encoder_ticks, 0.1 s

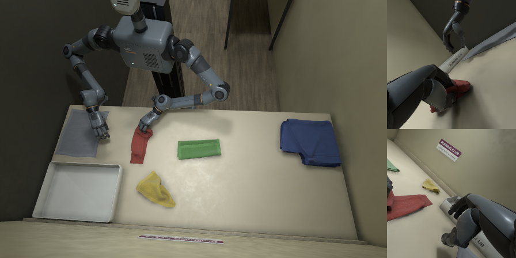R joints 4 67 -33 132 22 -33 40, 515 -156 110, 31 21 -93, 79 48 37, 49, tips 16 14 123, 27 80 125, 6 80 125, -16 80 121. L joints 26 60 -85 124 -46 -46 99, 409 21 21, 42 -25 -87, -75 45 -48, 4, tips 18 -43 119, 25 -64 124, 6 -65 123, -14 -63 121. Torso joints 641. Base. Camera 816 482 1196, -37 -12 -92, -23 97 -4
2092,2806,1677,3549,2293,1670,2498,49,16,14,123,27,80,125,6,80,125,-16,80,121,2341,2729,1086,3460,1529,1519,3176,4,18,-43,119,25,-64,124,6,-65,123,-14,-63,121,641,0,0,2048

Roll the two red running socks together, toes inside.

2092,2805,1676,3549,2293,1669,2498,50,16,14,123,26,79,125,6,80,125,-15,80,121,2330,2729,1092,3452,1501,1528,3199,0,20,-63,110,23,-45,117,6,-54,120,-14,-59,120,641,0,0,2048
